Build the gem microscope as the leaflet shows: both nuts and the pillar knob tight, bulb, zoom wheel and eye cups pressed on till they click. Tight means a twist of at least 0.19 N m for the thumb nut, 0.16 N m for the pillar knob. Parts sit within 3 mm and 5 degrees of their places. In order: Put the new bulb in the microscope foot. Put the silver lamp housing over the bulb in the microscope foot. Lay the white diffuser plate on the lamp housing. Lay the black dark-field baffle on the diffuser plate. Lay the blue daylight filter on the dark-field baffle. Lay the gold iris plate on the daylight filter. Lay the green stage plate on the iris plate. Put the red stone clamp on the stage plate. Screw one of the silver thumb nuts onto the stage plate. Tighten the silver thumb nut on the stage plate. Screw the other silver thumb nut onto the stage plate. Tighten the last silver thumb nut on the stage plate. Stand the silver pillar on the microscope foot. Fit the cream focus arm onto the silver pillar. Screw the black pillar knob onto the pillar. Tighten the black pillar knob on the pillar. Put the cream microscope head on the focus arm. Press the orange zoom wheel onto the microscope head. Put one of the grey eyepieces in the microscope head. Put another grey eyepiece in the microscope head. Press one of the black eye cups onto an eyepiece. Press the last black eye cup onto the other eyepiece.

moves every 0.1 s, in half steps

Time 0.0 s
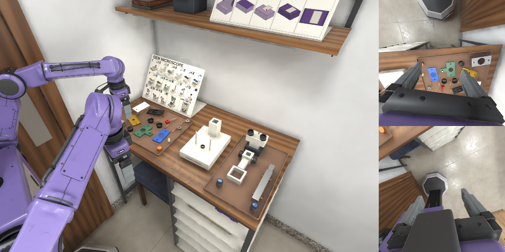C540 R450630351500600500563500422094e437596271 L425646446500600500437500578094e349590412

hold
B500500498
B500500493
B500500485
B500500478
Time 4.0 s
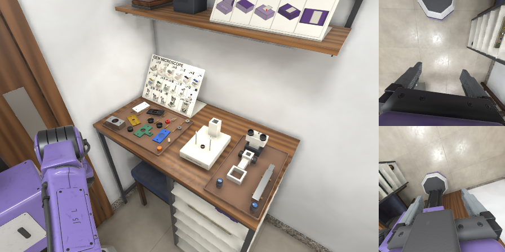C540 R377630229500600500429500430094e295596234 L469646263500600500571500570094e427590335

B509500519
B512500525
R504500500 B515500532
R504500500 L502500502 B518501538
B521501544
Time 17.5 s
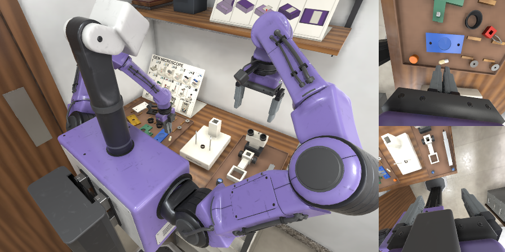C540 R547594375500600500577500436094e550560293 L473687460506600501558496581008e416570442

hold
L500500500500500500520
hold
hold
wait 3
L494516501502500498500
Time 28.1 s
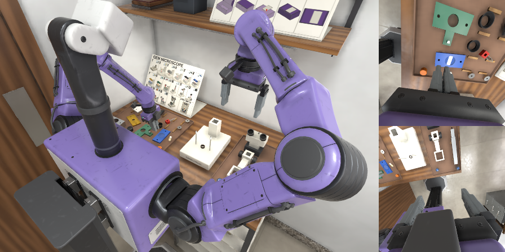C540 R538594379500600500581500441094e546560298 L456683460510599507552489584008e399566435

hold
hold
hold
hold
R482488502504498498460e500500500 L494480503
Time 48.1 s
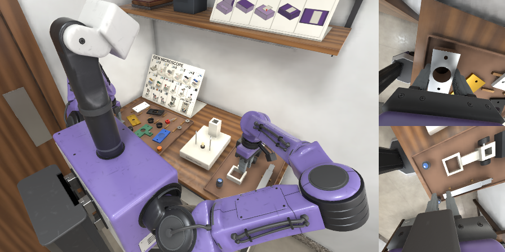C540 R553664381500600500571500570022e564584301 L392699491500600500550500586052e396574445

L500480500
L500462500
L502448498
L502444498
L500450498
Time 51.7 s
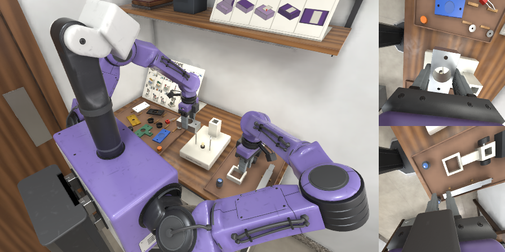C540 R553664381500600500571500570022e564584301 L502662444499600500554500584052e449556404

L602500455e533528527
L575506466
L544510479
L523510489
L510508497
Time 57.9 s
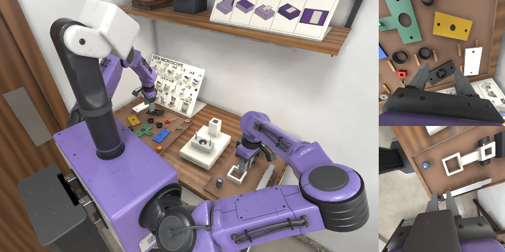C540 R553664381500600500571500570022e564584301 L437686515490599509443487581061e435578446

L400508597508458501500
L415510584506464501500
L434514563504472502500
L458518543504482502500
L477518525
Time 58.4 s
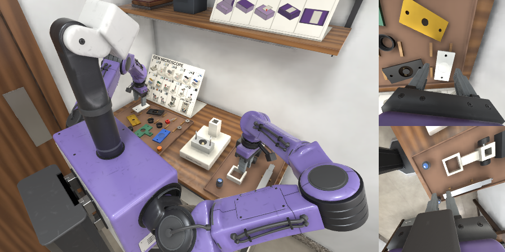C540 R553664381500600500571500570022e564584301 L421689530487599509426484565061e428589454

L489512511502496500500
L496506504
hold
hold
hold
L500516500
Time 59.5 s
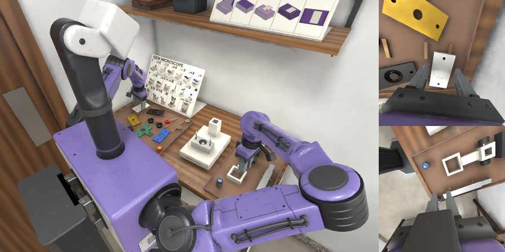C540 R553664381500600500571500570022e564584301 L420697532487599509424484563061e427597457

L496524502500500500500
L498516500
hold
hold
hold
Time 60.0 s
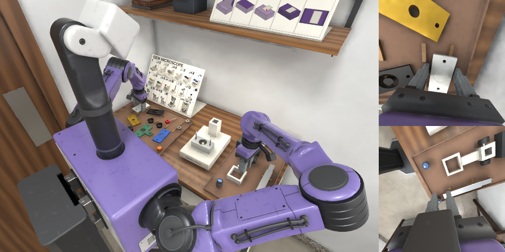C540 R553664381500600500571500570022e564584301 L419701533487599509424484563061e427599458

L500500500500500500460
L500500500500500500460
L500500500500500500490
L500500500500500500490
L500500500500500500490
hold
L500498500
L500490500
L500480500
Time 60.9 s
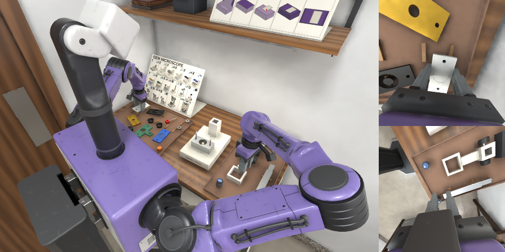C540 R553664381500600500571500570022e564584301 L419701533487599509424484563051e427599458

L500462500
L500450498
L500448498
L500456498e505474491
L500468500
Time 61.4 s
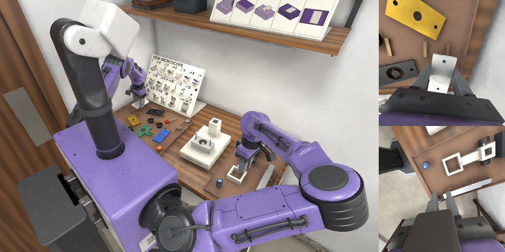C540 R553664381500600500571500570022e563584301 L419693533487599509424484563051e426594456

L500478500
hold
hold
hold
hold
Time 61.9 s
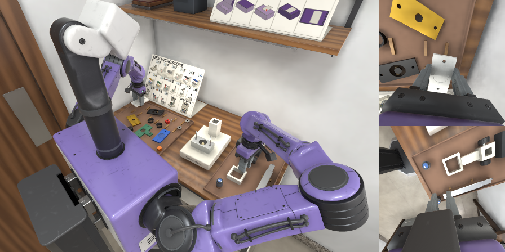C540 R553664381500600500571500570022e564584301 L419690533487599509424484563051e427592456

L511482489500506500500
L525468475498512500500
L551454450498522500500
L572452426496532500500
L591454408496540498500
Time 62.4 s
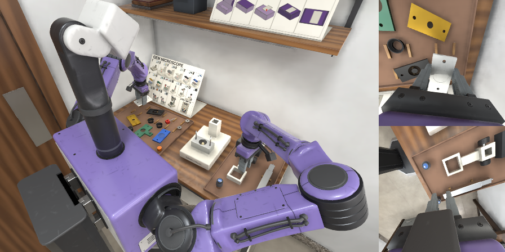C540 R553664381500600500571500570022e564584301 L427684525489599510432485572051e430584451

L598456401494544499500
L602460398494544499500
L599462397494544499500
L601466396494546499500
L601466394494546499500
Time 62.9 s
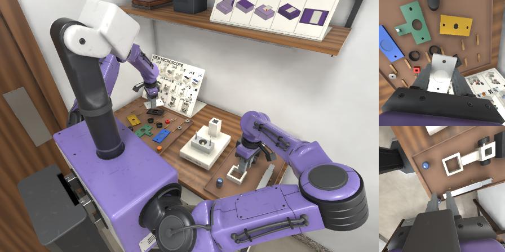C540 R553664381500600500571500570022e564584301 L447676505493599510457488589051e435569438

L603468394494546499500
L603470394494546499500e525462437
L605474394494546499500
L605476394494546499500
L605478394494546499500
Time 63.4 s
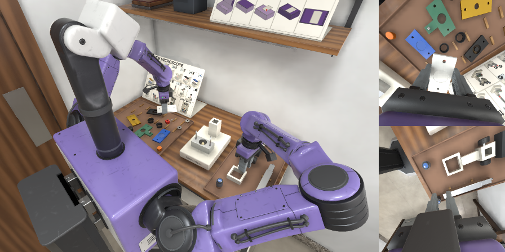C540 R553664381500600500571500570022e563584301 L466671487496600509484491598051e440561426

L603480394494546499500
L605480394494546499500
L605482394494548499500
L605486392492548499500
L605488392492548499500
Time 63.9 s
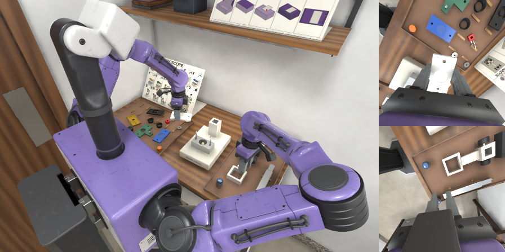C540 R553664381500600500571500570022e563584301 L487667467498600506515494599051e444558417

L605490392494546499500
L605490394494546499500
L600494399494544499500e535510472
L592498405494542499500
L574506424496534498500
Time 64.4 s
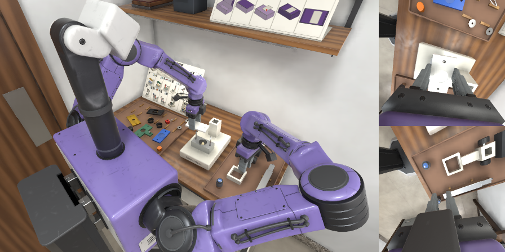C540 R553664381500600500571500570022e563584301 L509666445500600502547498588051e450559411

L554512444498524498500
L531514466498514498500
L516514484
L505512493
hold
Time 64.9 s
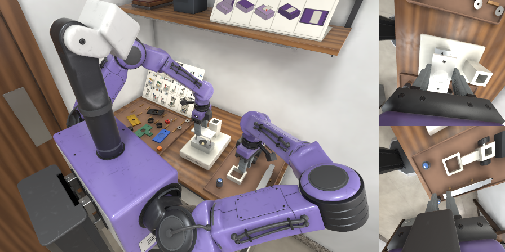C540 R553664381500600500571500570022e564584301 L514668439501600501554499584051e454561410

hold
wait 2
L500502498
L500506496
L500510496
L500510498
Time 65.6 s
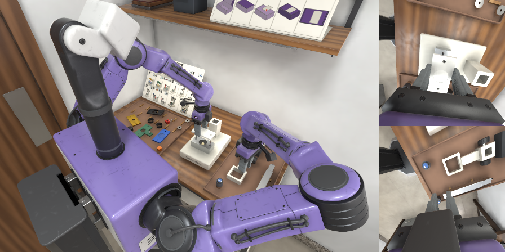C540 R553664381500600500571500570022e564584301 L514669439501600501554499584051e455562410

L500512498
L500514500
L500522500
L498528500
L500534500
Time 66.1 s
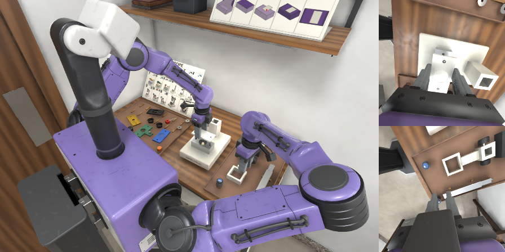C540 R553664381500600500571500570022e564584301 L514673439501600501554499584051e456563411

L500536500
L500538500
L500536500
L500534500
L498530500
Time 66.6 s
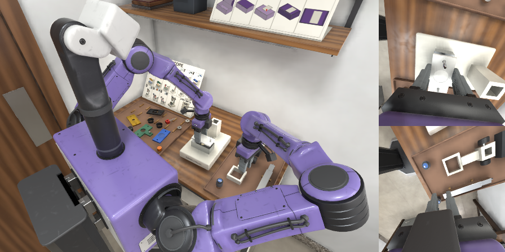C540 R553664381500600500571500570022e564584301 L514680439501600501555499584051e459567413

L500524500
L498518500
L500510500
hold
hold
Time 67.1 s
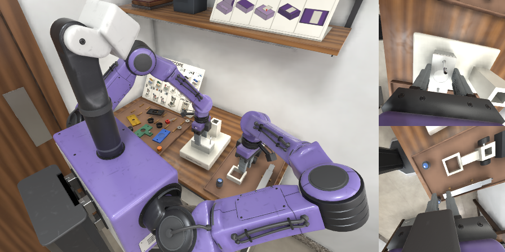C540 R553664381500600500571500570022e564584301 L514683439501600501554499584051e461568413

L500502500500500500514
L500502500500500500509
hold
hold
L498498500
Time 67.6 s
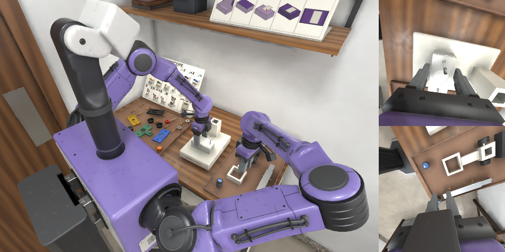C540 R553664381500600500571500570022e564584301 L514684439501600501554499584060e461568413

L498490498
L496482502
L482472520
L464468542500498500500
L441478569498494498500
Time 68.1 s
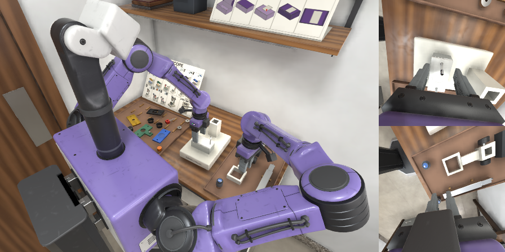C540 R554664381500600500571500570022e564584301 L511680442501600501554498584060e458566414

L425492591498492498504
L415504604496492498500
L411510608496492498497
L409514608496492496500e447506566
L407514609498492496500e444510562
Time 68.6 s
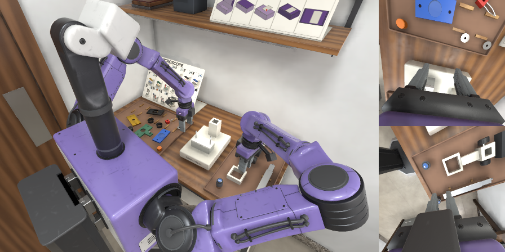C540 R553664381500600500571500570022e564584301 L494680462503600498549500587061e447565426

L407512609498492496500
L407512611498492498500
L407512611498492498500
L407514611498492498500
L407512611498492498500
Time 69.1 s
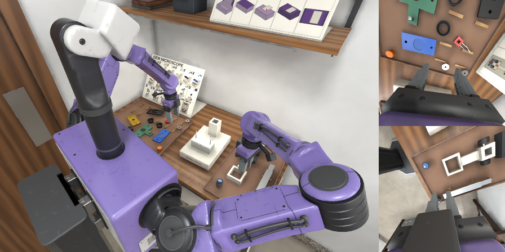C540 R553664381500600500571500570022e564584301 L476683484506600496545501590061e435569439

L407512611498492498500
L407512611498492498500
L407512611498492498500
L407512611498492498500
L409512608498492496500
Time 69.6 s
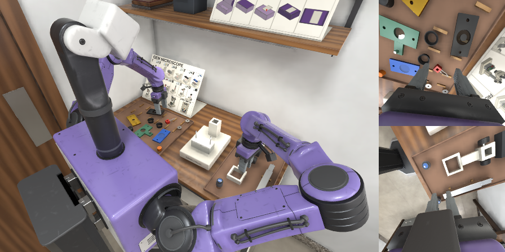C540 R553664381500600500571500570022e564584301 L458685506507600494540502592061e423578449

L413514604498492496500
L420514595500492498500
L436516575500494498500
L455518553
L475520531
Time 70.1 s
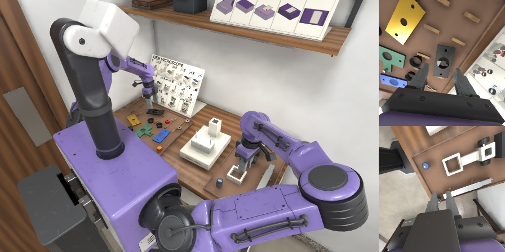C540 R553664381500600500571500570022e564584301 L444688522510599493536503593061e416590456

L488516515500498500500
L497510506
hold
hold
hold
L502514498502500500497
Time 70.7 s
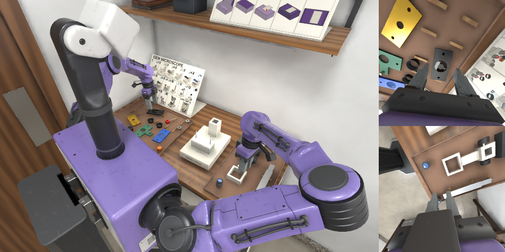C540 R553664381500600500571500570022e564584301 L443690523510599493535503594061e416593458

L504530496504500500500
L505544493
L505550493
L506544495
L504536498
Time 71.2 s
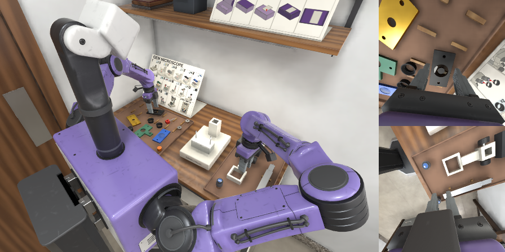C540 R553664381500600500571500570022e564584301 L444698522510599495535502594058e417596459

L504524498
L502516498
hold
L500504500
hold
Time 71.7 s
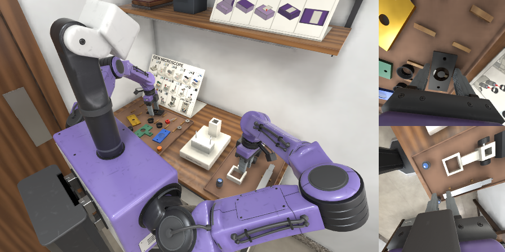C540 R553664381500600500571500570022e564584301 L444701522510599495535501594058e418598459

L500502500500500500460
L500500500500500500460
L500500500500500500460
L500500500500500500490
L500500500500500500490
L500500500500500500490
L500498500
L500490500
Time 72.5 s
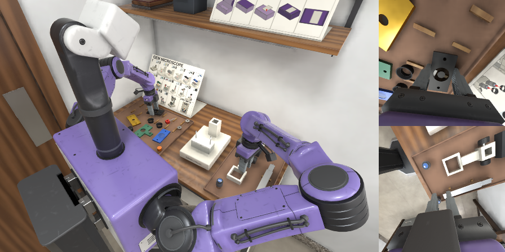C540 R553664381500600500571500570022e564584301 L444701522510599495535501594051e418599459

L500478500
L500462498
L500450498
L500448498
L500456500
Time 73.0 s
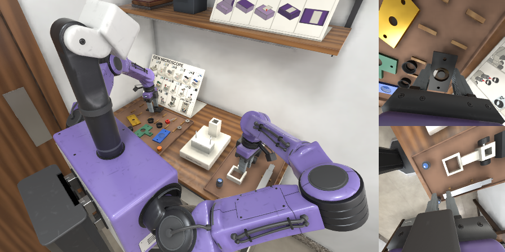C540 R553664381500600500571500570022e564584301 L444695522510599495535501594051e417594458

L500468500500500500500
L500478500
hold
hold
hold
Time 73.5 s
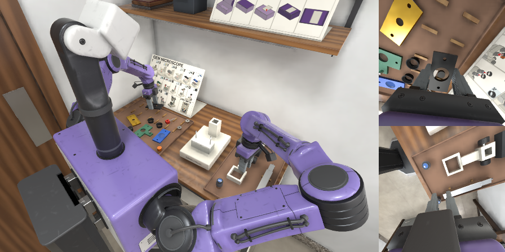C540 R553664381500600500571500570022e564584301 L444690522510599495535501594051e416591457

hold
L509482487
L521466474500502500500
L545452447502504502500
L564448421502506504500e531422456
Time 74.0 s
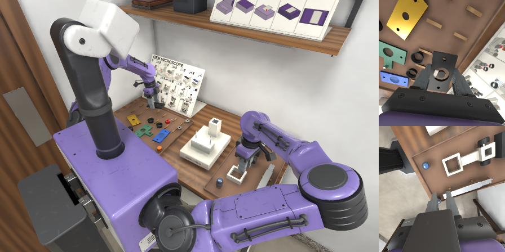C540 R553664381500600500571500570022e563584301 L449685517510599496536500593051e416586455

L580448401502508504500
L587450392500508504500
L589454390500508504500
L589458390500508504500
L589460390500508504500
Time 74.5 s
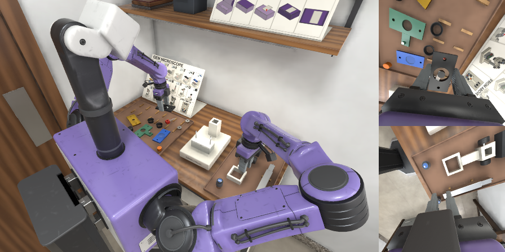C540 R553664381500600500572500570022e563584301 L464677499507600497541500591051e425571444

L590462388500508504500
L592466387500508504500
L594470385502508504500
L592474385502508504500
L592476385502508504500
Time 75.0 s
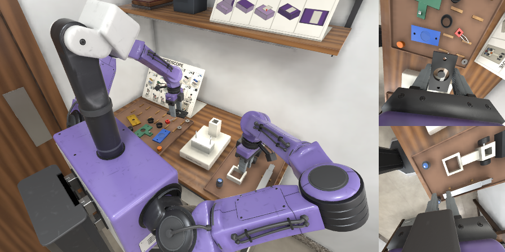C540 R553664381500600500571500570022e563584301 L485669475504600499546499589051e435562431

L592478385500508504500
L594482385500510504500
L594484385500510504500
L592488387500510504500e557496433
L591492392502508502500
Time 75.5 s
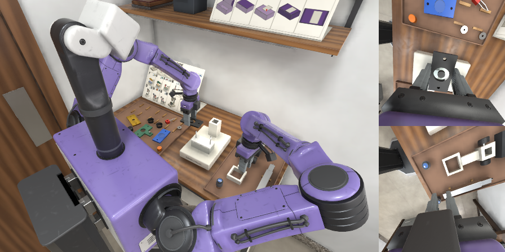C540 R553664381500600500571500570022e563584301 L503666453501600500552500586051e446560418

L583496398502508502500
L567506416
L548512438500504502500
L528516463
L514516482
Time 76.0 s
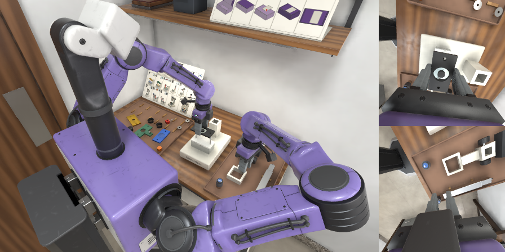C540 R553664381500600500571500570022e564584301 L514667439499600501554500584051e455561410

hold
L502506498
hold
L500502500
hold
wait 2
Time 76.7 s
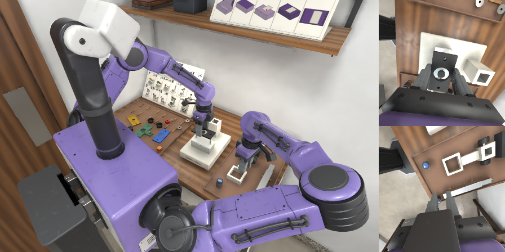C540 R553664381500600500571500570022e564584301 L515669439499600501554500584051e456562410

L498502498
L498504496
L498508496502502500500
L500510498
L500514500
L500516500
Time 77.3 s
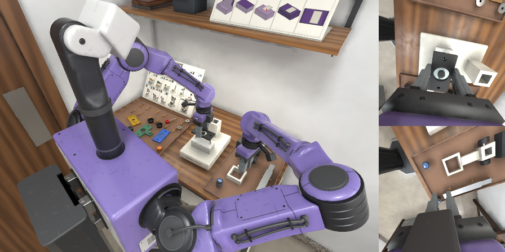C540 R553664381500600500571500570022e564584301 L515670438499600501555499584051e456563409

L500524500
L500530500
L500536500
L500538500
L500538500
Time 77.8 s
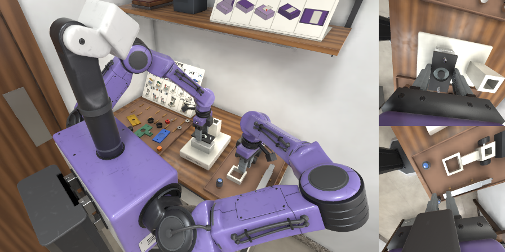C540 R553664381500600500571500570022e564584301 L515676438500600501555499584051e459565411

L500534500
L500526500
L500520500
hold
L498506500
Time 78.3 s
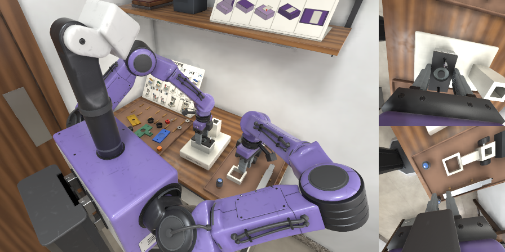C540 R553664381500600500571500570022e564584301 L515682438499600501555499584051e461568412

hold
hold
L500502500500500500514
L500502500500500498509
hold
hold
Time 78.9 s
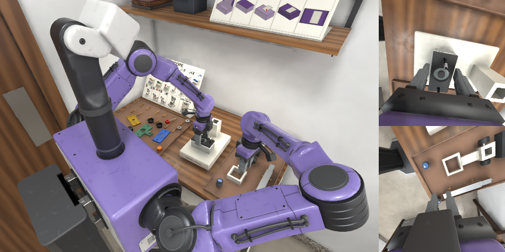C540 R553664381500600500571500570022e564584301 L515682438500600501555499584060e461568412

L500498500500500500500
L500490500
L496480502500502500500
L477466513500516500500
L452458525498536500500
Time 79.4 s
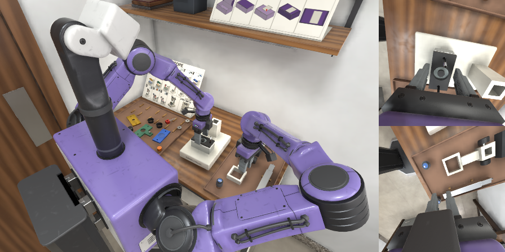C540 R554664381500600500571500570022e564584301 L515680439500600501557499582060e460566412

L424464542498560500500
L401476555498578500506
L386494563500590502500
L380506565500594502500
L380518565500596502500e403496571
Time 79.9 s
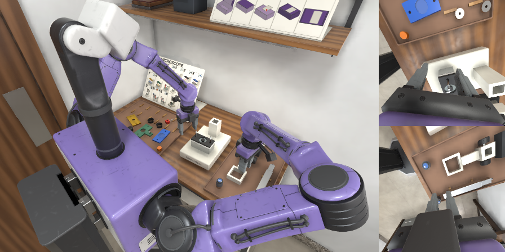C540 R553664381500600500571500570022e564584301 L496675449500600501589499545066e443560423

L380526565500596502500e401506571
L380536565500596500500e401518571
L380544565500594500500
L386552563500590500500
L398556557500582502500
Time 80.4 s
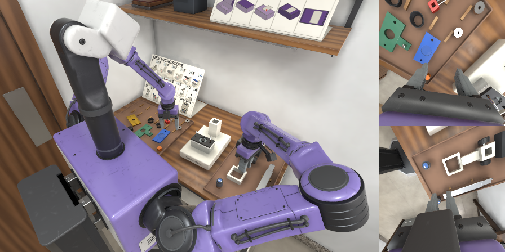C540 R553664381500600500571500570022e564584301 L473682462501600500598499482066e422564437

L420552543500564502500
L445546530500544502500
L470534517500524502500
L485524508500512502500
hold
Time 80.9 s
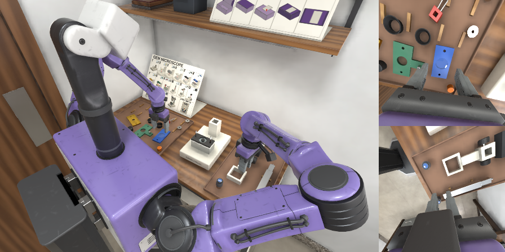C540 R553664381500600500572500570022e564584301 L461691468500600500588500452066e414570445

L498506500
hold
hold
hold
L500514500
L502530498
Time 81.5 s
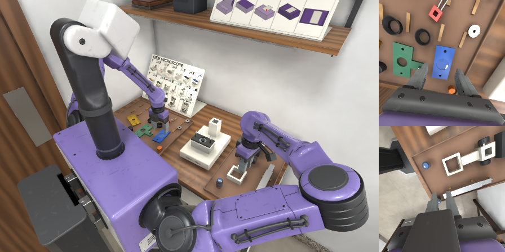C540 R553664381500600500571500570022e564584301 L461692468500600500588500452066e415571445

L502544498500498498500
L502550500
L500544500
L500536500
L500524498
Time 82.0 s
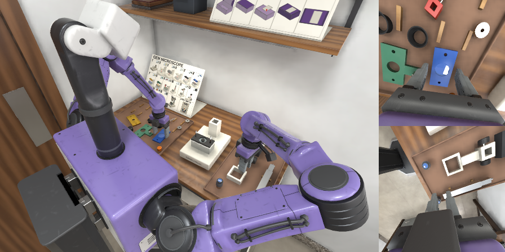C540 R553664381500600500571500570022e564584301 L461701468500600500588500453066e419575448

L500516500
hold
L500504500
hold
hold
